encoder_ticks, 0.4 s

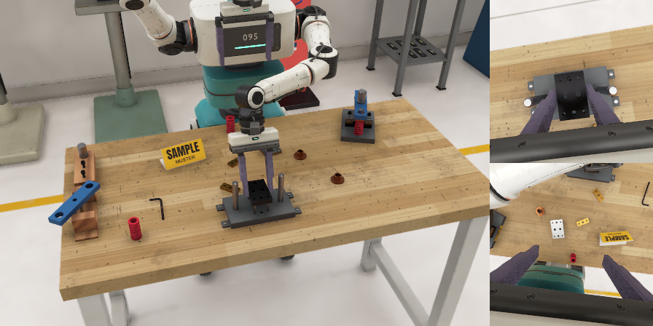R joints 139 23 -92 102 -42 97 -99, 301 -52 331, 0 0 -100, 0 -100 0, 128. L joints 90 -10 -88 53 -109 82 -115, 593 -90 76, 34 0 -94, 1 -100 0, 58. Torso joints 370. Base. Camera 1651 -368 976, -78 18 -59, 23 97 -1
3634,2308,1002,3203,1573,3153,923,128,3068,1936,1044,2655,806,2986,737,58,370,0,0,2048

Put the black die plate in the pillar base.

3635,2308,1002,3204,1573,3153,924,128,3058,1936,1036,2657,800,2975,742,51,370,0,0,2048
